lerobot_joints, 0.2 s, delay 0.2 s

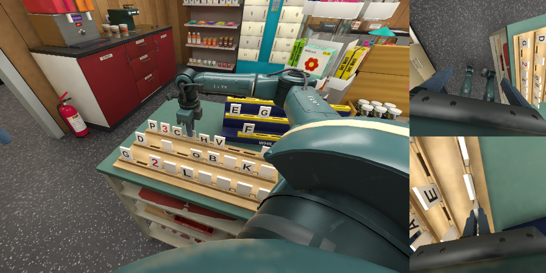R joints 81 60 -84 92 -95 88 4, 483 -348 65, -1 0 -100, 47 -88 0, 6. L joints 124 28 -100 89 -60 97 -120, 448 106 307, 0 0 -100, 0 -100 0, 110. Torso joints 337. Base. Head -43 41. Camera 91 -57 472, 55 -51 -66, -68 -73 0
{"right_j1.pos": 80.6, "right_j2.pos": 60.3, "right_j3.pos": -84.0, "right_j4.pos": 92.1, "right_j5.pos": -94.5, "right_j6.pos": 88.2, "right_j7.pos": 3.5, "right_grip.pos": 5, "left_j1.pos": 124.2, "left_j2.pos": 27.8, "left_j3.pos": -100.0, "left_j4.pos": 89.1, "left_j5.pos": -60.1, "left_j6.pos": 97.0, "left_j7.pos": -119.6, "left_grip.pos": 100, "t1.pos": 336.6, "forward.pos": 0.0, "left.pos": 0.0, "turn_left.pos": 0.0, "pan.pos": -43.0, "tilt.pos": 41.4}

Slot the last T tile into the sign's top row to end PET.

{"right_j1.pos": 84.3, "right_j2.pos": 60.7, "right_j3.pos": -82.0, "right_j4.pos": 92.8, "right_j5.pos": -92.5, "right_j6.pos": 93.4, "right_j7.pos": 4.0, "right_grip.pos": 0, "left_j1.pos": 124.2, "left_j2.pos": 27.8, "left_j3.pos": -100.0, "left_j4.pos": 89.1, "left_j5.pos": -60.1, "left_j6.pos": 97.0, "left_j7.pos": -119.5, "left_grip.pos": 100, "t1.pos": 336.7, "forward.pos": -0.1, "left.pos": 0.1, "turn_left.pos": 0.0, "pan.pos": -43.0, "tilt.pos": 41.4}
